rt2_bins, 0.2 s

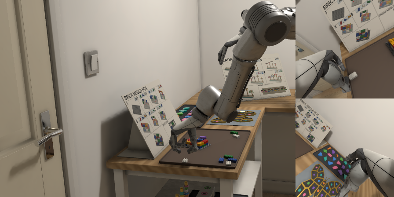R 526 -421 297, 0 0 -100, 100 0 0, 104, tips 9 -10 133, 25 112 135, 7 113 135, -11 113 131. L 690 284 47, 0 0 -100, -100 -1 0, 10, tips 17 -32 122, 18 -70 124, 7 -47 80, -11 -44 72. Camera 469 1637 528, 24 -95 -19, -97 -23 -6

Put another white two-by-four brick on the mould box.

0 128 128 128 128 128 128 0 128 128 128 128 128 128 128 128 128 128 128 128 128 121 119 128 128 124 229 128 128 128 128 128 128 128 128 128 128 128 128
